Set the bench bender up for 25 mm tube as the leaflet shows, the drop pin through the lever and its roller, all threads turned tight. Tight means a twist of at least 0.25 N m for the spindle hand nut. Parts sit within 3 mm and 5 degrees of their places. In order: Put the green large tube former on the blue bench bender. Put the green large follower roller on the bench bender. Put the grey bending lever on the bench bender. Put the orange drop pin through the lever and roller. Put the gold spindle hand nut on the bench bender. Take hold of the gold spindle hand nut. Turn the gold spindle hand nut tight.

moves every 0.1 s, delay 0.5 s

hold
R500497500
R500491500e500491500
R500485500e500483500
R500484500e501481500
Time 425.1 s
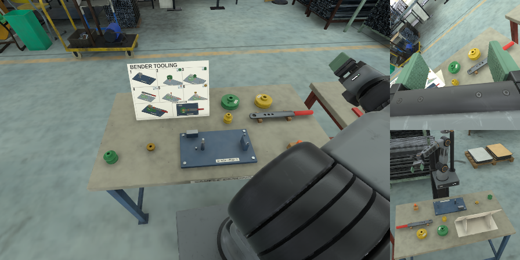C551 R602561352520513597590536476094e523538258 E491551

R500489500e500487500
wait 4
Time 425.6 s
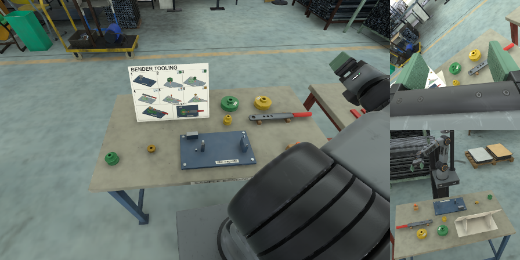C551 R602561352520513597590536476094e523539258 E491551

hold
B500500493
B500500479
R501500500 B500500461
B500500446
B500500437
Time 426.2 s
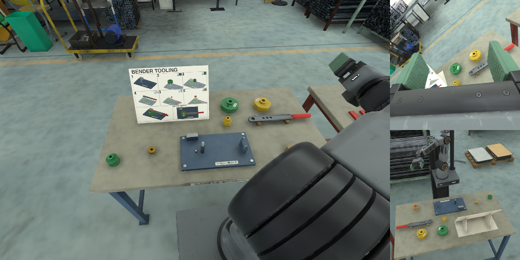C551 R602561352520513597590536476094e523538258 E491551

B500500433
R501500499 B500500434
B500500441
R500500500 B500500451
B500500466
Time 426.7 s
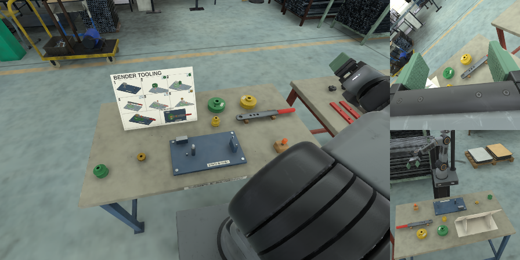C551 R603561352520513597590536476094e523538258 E491551

R499500501 B500500483
B505500490
B517500481
B531499463
B542498447
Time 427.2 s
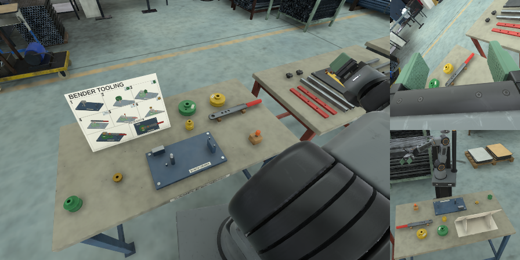C551 R603561351520513597590536476094e523538258 E491551

B548497439
R501500500 B550497439
B546498445
B537498456
B524499471
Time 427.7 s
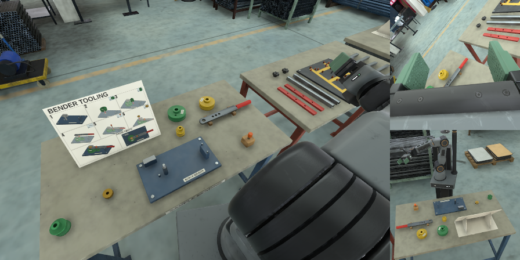C551 R602561352520513597590536476094e524538256 E491551

B510500490
R499499497
hold
hold
hold
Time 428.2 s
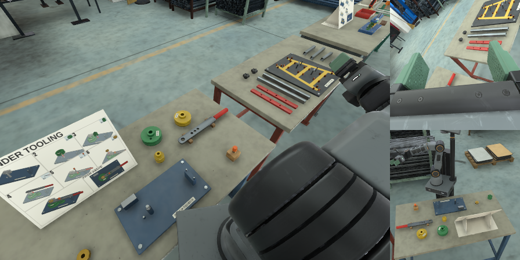C551 R603562351520514597590536476094e523538258 E491551

hold
hold
hold
R496502502498498497472
R490504504497496494500
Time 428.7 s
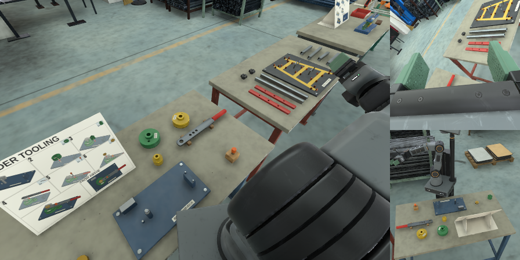C551 R602561352520513597590536476094e523538258 E491551

R484507506495494491500
R479510508493492488500
R473513510491489485500
R468517512490486482500
R463520513490484479500
R460521514490482477500
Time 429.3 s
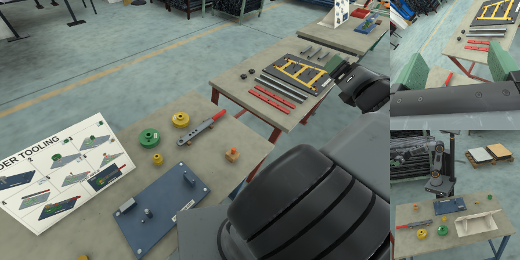C551 R599563353517515597593530479094e523538258 E491551

R458522514491480477500
R458523513492479477500
R459523512493479477500
R459523511494478478500
R459524511495477479500
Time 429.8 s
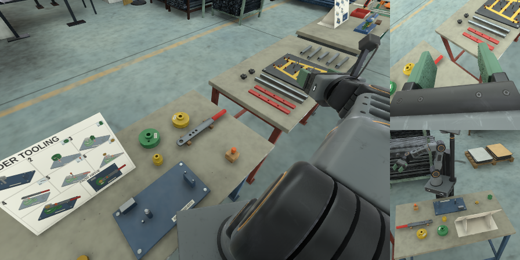C551 R580573360499531595599490504066e524539253 E491551

R459524510496477478500
R459523509497477478500
R459523509497476479500
R460524509498476480500
R460524508499476480500
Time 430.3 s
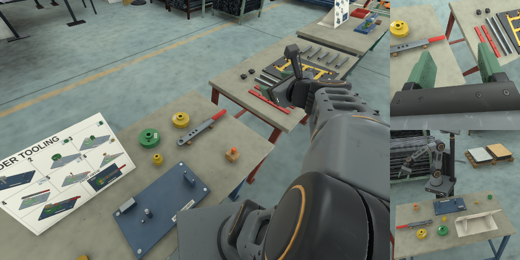C551 R558585366479547586577453544066e529538253 E491551

R460524506500475481500
R460524506500475481500
R461525506501475481500
R461525506501474482500
R461525505501474482500
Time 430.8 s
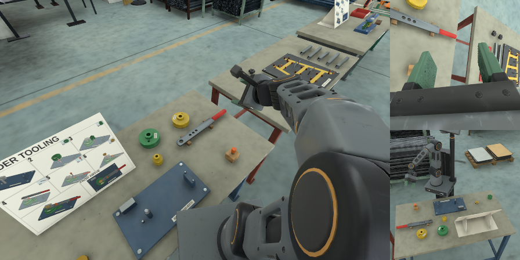C551 R538597371467561573532435569066e535537257 E491551

R461526505502474482500
R461526505502473483500
R462526505502473484500
R463527504503474484500
R462528504503473484500
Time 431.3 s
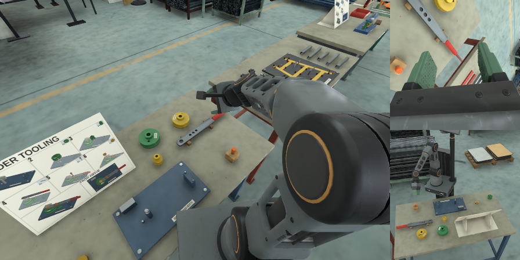C551 R516610374461573556473433569066e538536270 E491551

R462527503502473485500
R463528503502473485500
R464529504503472486500
R463529504503472486500
R463530504504472486500
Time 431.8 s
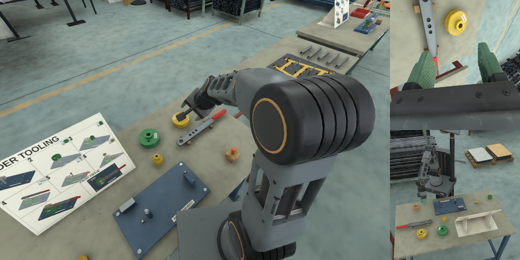C551 R495625376463584540424448539066e533538286 E491551

R463530503504472487500
R464531504503472488500
R465531504503472488500
R467530503501474488500
R471527502500477489500
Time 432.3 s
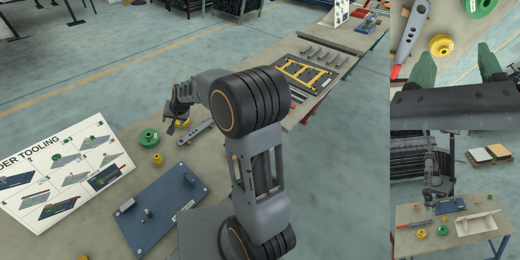C551 R472643379472593525404475485066e518548305 E491551

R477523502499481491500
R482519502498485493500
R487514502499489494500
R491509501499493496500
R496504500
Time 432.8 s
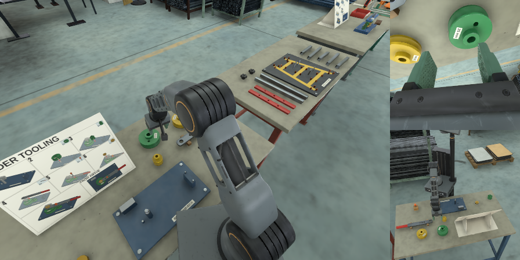C551 R454659381484597517421497439066e503563316 E491551

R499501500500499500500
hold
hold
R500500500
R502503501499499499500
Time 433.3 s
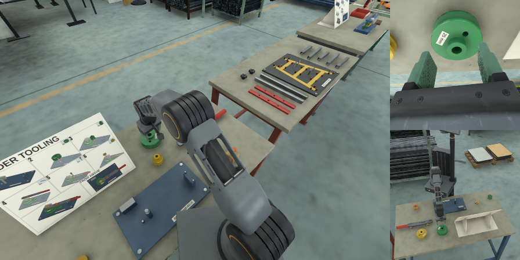C551 R447666382491599512434503425066e497572319 E491551

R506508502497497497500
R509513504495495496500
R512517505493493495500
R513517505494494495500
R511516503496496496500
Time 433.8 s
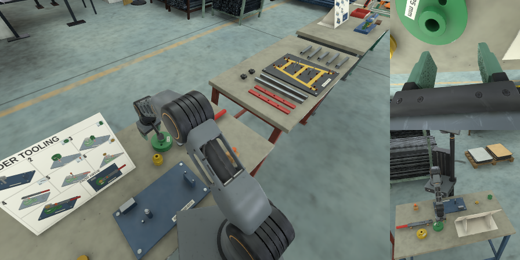C551 R447666382491599512435503424066e497573320 E491551

R507513500498497497500
R504511499
R503511498
R503510498499500500500
R502507499
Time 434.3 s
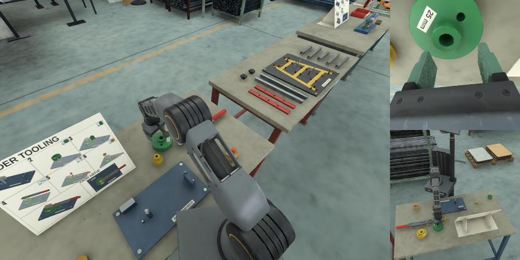C551 R453675384499600501442500418066e496581325 E491551

R501504500500500500500
hold
hold
R500491499
R501481500501500501500
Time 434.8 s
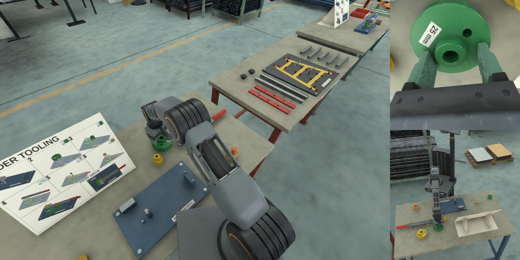C551 R455680383500600500444500417066e496583326 E491551

R501478501505498503500
R501481501509497506500
R501485501514495509500
R503487502517492510500
R507487500517486508500
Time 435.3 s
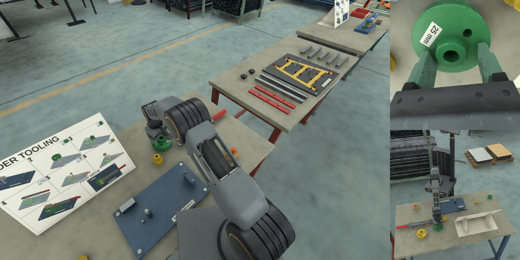C551 R455676383499600501444500417066e497581325 E491551

R510487499515481503500
R513492497507480497500
R513500495499482492500
R511505495493486490500
R508506496491490490500
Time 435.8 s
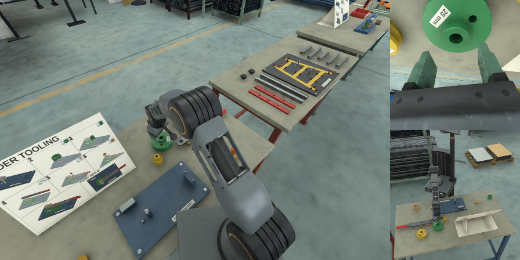C551 R457668384483595525456515412066e502566318 E491551

R505505497492493493500
R504505498494495495500
R502504499
hold
hold
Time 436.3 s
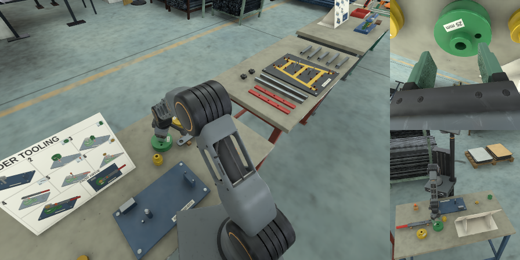C551 R463667381487597518486517402066e505565318 E491551

hold
R497504501498500498500
R495508502495500496500
R492511502493500495500
R492512502492500495500
R493512501494500496500
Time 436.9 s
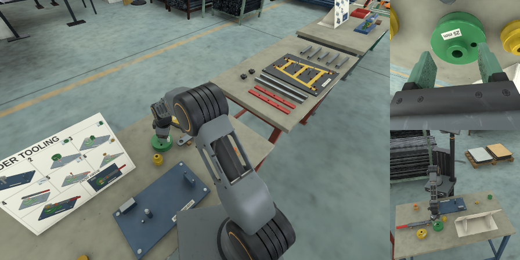C551 R463669381491599513491512401066e504567320 E491551

R494511501497500498500
R495510501
R496510501
R496510501500500500500
R496509500
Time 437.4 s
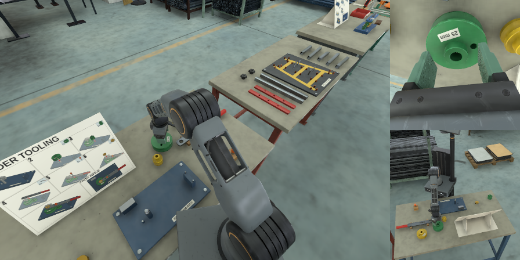C551 R460674382499600502491502400066e499576324 E491551

hold
R499501500
hold
hold
R500501500500500500460
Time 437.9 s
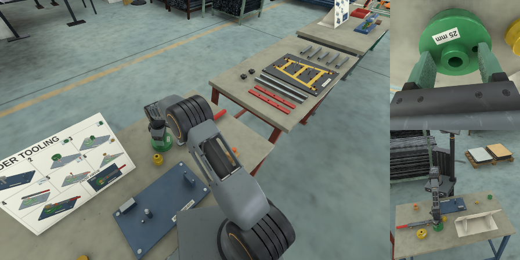C551 R458679382500600500491500400066e497581326 E491551

R500501500500500500460
R500501500500500500460
hold
R500501500499500500460
R500501500500500500460
R500501500500500500460
R501501500500500500490
R501496500500500500490
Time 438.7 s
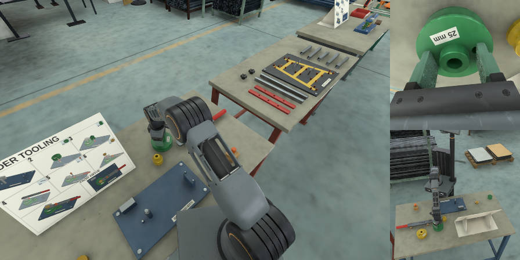C551 R457680382500600501491501400057e497582326 E491551

R501487500500500500490
R500473496500500500500
R500461489500499500500
R500454480500497500500
R500452473500496500500
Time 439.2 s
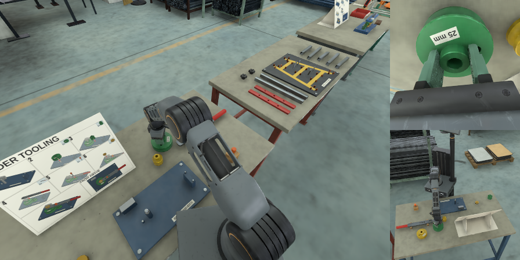C551 R457680382500600500492500400041e497581326 E491551

R500456467500496500500
R500460463500495500500
R500469458500494500500
R501478453500493500500
R502492452500493500500
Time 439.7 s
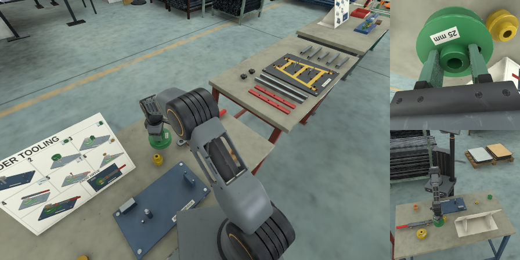C551 R457661374500600500495500400041e501566317 E491551

R501505456500493500500
R501513466499494499500
R501515478499496499500
R501511489500498500500
R501504496
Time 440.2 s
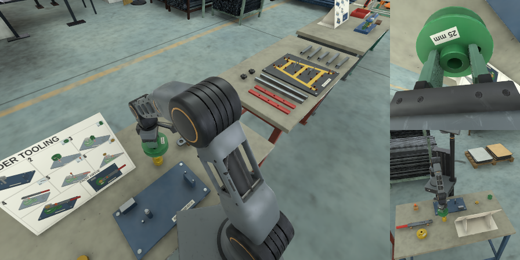C551 R458648353500600501505501400041e505553304 E491551

hold
hold
B496500506
B486500519
B475499534
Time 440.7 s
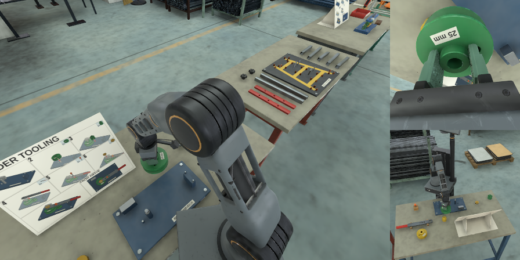C551 R458655340500600500513500401041e505550298 E491551

R500497496 B472499540
B478499531
B490500513
R501498504
hold
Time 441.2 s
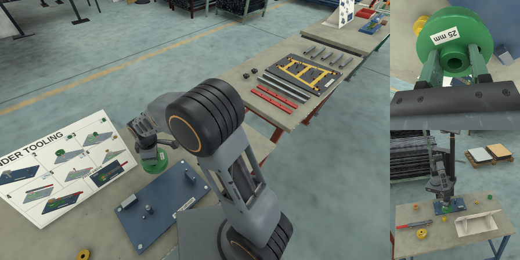C551 R458656340500600500513500401041e505550297 E491551

hold
hold
hold
hold
hold
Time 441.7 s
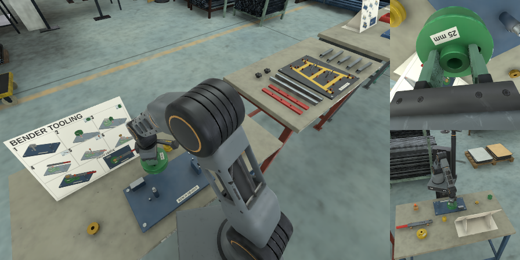C551 R458655340500600500513500401041e505550297 E491551

R501494497500503500500
R501491494500508500500
R501489490500512500500
R501488487500516500500
R501488484500521500500
